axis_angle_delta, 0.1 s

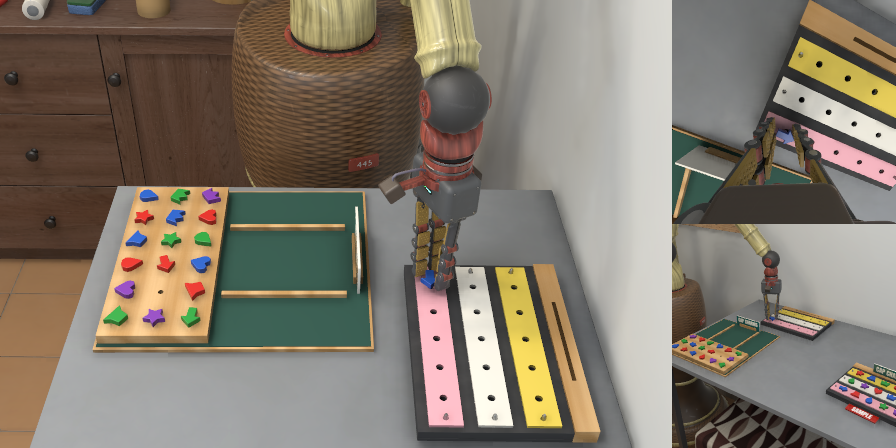R 615 -61 53, 0 0 -100, 99 10 0, 27. Base. Camera 1393 -511 871, -72 28 -64, 35 94 1

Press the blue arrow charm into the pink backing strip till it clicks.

position: -0.2 0.1 -1.6; rotation: 0.91 0.40 0.13 0.4; gripper: 1.3
base: 0.0 0.0 0.0
